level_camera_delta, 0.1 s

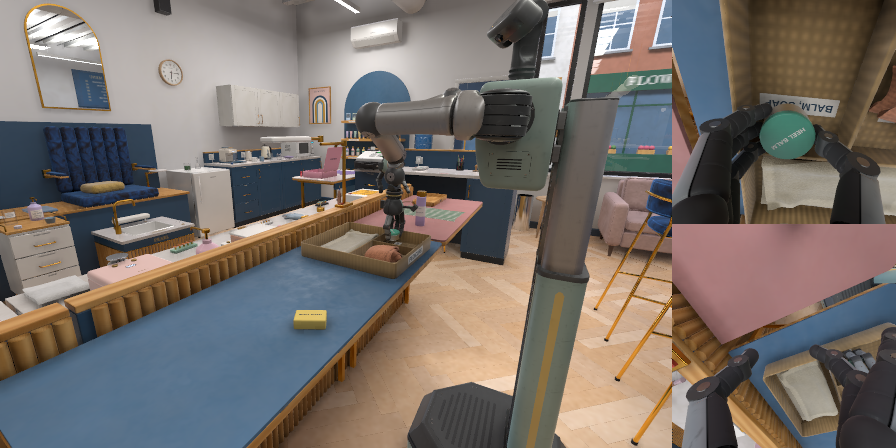R 231 249 1455, -1 100 0, 61 1 -79, 59, tips 0 -39 145, 23 102 129, 0 37 146, -23 103 129. L 224 386 1246, 1 100 4, -54 4 -84, 49, tips 0 37 145, 23 -22 147, 0 -30 145, -23 -19 146. Base. Camera 437, 0 27 96, 100 0 0

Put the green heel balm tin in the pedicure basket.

R499501502500500500501t500499500i500500500m500500500r500499500 L500523497496500502485t500484497i500509498m500507500r500507498 B500500500
